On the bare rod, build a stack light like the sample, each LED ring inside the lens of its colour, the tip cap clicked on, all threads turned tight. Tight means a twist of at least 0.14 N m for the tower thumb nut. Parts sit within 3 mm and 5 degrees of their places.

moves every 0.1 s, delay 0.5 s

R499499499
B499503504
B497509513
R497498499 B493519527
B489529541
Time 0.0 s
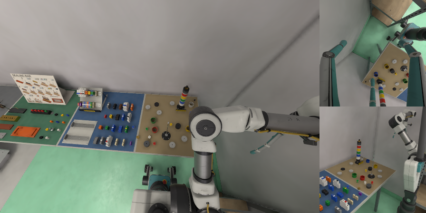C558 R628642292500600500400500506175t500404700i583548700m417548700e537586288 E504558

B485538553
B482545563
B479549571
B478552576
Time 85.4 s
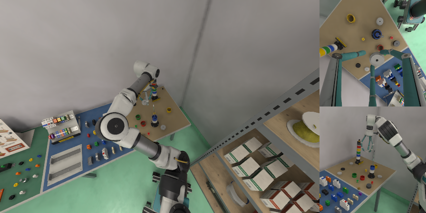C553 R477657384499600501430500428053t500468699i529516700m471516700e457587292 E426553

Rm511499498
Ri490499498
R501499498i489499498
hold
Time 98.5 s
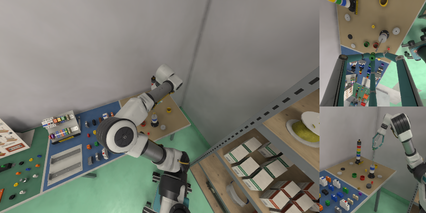C553 R485651375470595511516516403016t500485699i512507699m488507699e467578283 E426553

R507500502496500491500
R507501502496500491500
R506502500497500493500
R503504499
R502506498
R501505498
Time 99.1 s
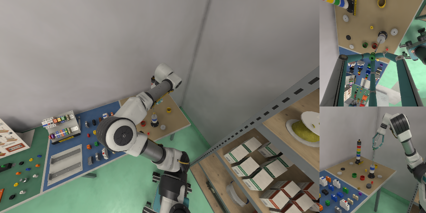C553 R487652375476597508517512402016t500485699i512507699m488507699e466579285 E426553

R501503499
hold
hold
R501499498t500511496m511491495
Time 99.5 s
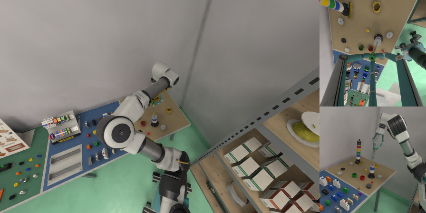C553 R488654375482598505518508402016t500485699i512507699m488507699e464580286 E426553

hold
R501500498
R501509498
R501521499501500501500
R501536498501500503500
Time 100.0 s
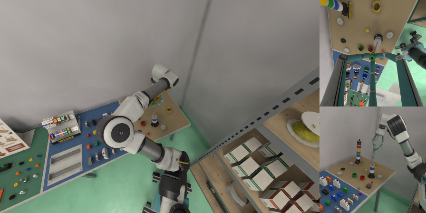C553 R488655375482598505518508402016t500485699i512507699m488507699e464581287 E426553

R502546498502500506500
R503553497503500508500e504500516
R503556498503500508500
R503557498503500506500
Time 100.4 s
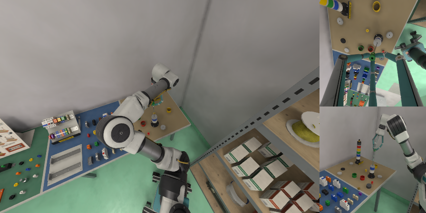C553 R488658375482598505518509402016t500485699i512507699m488507699e463581287 E426553

R502556498
R501547498
R501535498
R501522499
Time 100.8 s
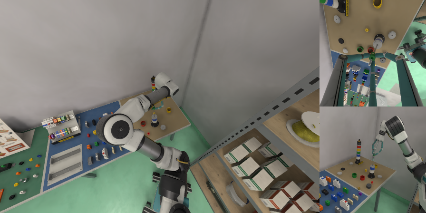C553 R488675375474596508517513402016t500485699i512507699m488507699e463582291 E426553

R501514499
hold
hold
R500500498
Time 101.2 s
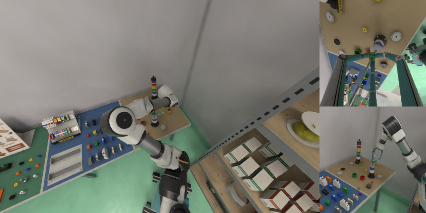C553 R489691375471595509517514402016t500485699i512507699m488507699e462584298 E426553

hold
hold
R501499499t500509498i492493497m509494497
R501498499t500503499i497498499m503498499
